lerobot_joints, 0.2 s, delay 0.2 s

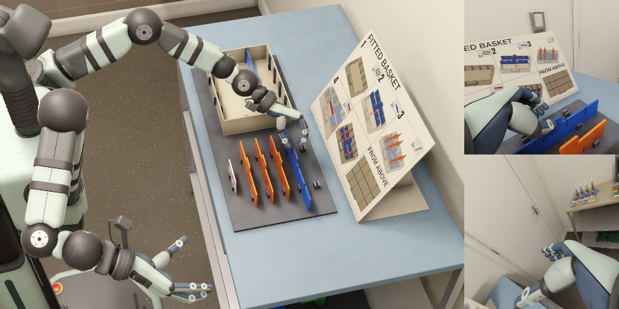R joints 164 -7 -106 137 -81 -7 62, 315 -454 365, 92 30 -26, 20 -92 -34, 81, tips 13 -10 103, 18 89 104, 3 90 105, -11 90 102. L joints 117 4 20 70 -19 -4 11, 668 -13 107, 0 -64 -77, -98 13 -12, 19, tips 13 -23 105, 17 -55 105, 3 -55 105, -11 -55 102. Torso joints 699. Base. Camera 226 -1112 1432, 16 63 -76, 96 -27 -2
{"right_j1.pos": 164.2, "right_j2.pos": -7.4, "right_j3.pos": -106.1, "right_j4.pos": 137.2, "right_j5.pos": -80.7, "right_j6.pos": -6.9, "right_j7.pos": 62.0, "right_grip.pos": 100, "right_thumb_x.pos": 12.5, "right_thumb_y.pos": -10.3, "right_thumb_z.pos": 103.3, "right_index_x.pos": 17.8, "right_index_y.pos": 89.0, "right_index_z.pos": 104.3, "right_middle_x.pos": 3.3, "right_middle_y.pos": 89.6, "right_middle_z.pos": 105.3, "right_ring_x.pos": -10.6, "right_ring_y.pos": 89.9, "right_ring_z.pos": 102.2, "left_j1.pos": 116.6, "left_j2.pos": 4.2, "left_j3.pos": 19.6, "left_j4.pos": 70.4, "left_j5.pos": -19.2, "left_j6.pos": -4.3, "left_j7.pos": 10.6, "left_grip.pos": 24, "left_thumb_x.pos": 12.5, "left_thumb_y.pos": -23.4, "left_thumb_z.pos": 104.5, "left_index_x.pos": 17.5, "left_index_y.pos": -55.3, "left_index_z.pos": 105.4, "left_middle_x.pos": 3.1, "left_middle_y.pos": -54.8, "left_middle_z.pos": 104.9, "left_ring_x.pos": -10.6, "left_ring_y.pos": -55.2, "left_ring_z.pos": 102.4, "t1.pos": 699.4, "forward.pos": 0.0, "left.pos": 0.0, "turn_left.pos": 0.0}

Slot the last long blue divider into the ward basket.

{"right_j1.pos": 164.2, "right_j2.pos": -7.4, "right_j3.pos": -106.1, "right_j4.pos": 137.2, "right_j5.pos": -80.7, "right_j6.pos": -6.9, "right_j7.pos": 62.0, "right_grip.pos": 100, "right_thumb_x.pos": 12.5, "right_thumb_y.pos": -10.3, "right_thumb_z.pos": 103.3, "right_index_x.pos": 17.8, "right_index_y.pos": 89.0, "right_index_z.pos": 104.3, "right_middle_x.pos": 3.3, "right_middle_y.pos": 89.6, "right_middle_z.pos": 105.3, "right_ring_x.pos": -10.6, "right_ring_y.pos": 89.9, "right_ring_z.pos": 102.2, "left_j1.pos": 112.9, "left_j2.pos": 2.9, "left_j3.pos": 19.6, "left_j4.pos": 69.0, "left_j5.pos": -19.3, "left_j6.pos": -1.8, "left_j7.pos": 9.8, "left_grip.pos": 14, "left_thumb_x.pos": 12.5, "left_thumb_y.pos": -29.4, "left_thumb_z.pos": 104.5, "left_index_x.pos": 17.5, "left_index_y.pos": -50.3, "left_index_z.pos": 105.4, "left_middle_x.pos": 3.1, "left_middle_y.pos": -50.8, "left_middle_z.pos": 104.9, "left_ring_x.pos": -10.5, "left_ring_y.pos": -49.2, "left_ring_z.pos": 102.3, "t1.pos": 699.4, "forward.pos": 0.0, "left.pos": 0.2, "turn_left.pos": 0.0}
